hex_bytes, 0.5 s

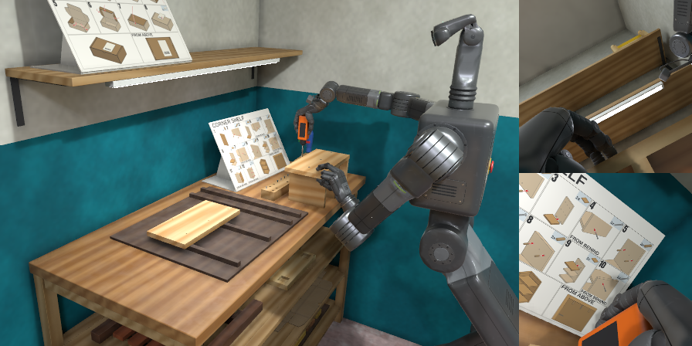R 205 478 1897, -4 100 4, -70 -6 71, 35, tips 0 22 122, 22 68 125, 6 75 126, -13 69 122, -28 88 110. L 241 546 1533, -74 -2 67, -1 100 1, 27, tips 15 -26 124, 24 -67 126, 6 -68 125, -10 -40 66, -22 -39 60. Base. Camera 689, 1 34 94, 100 -3 0

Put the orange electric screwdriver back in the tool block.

7F27DBA328167F981CC9C800800800800800800800800800800800800800800800800800800800800800BA5800800800800800800800800800800800800800800800800800800
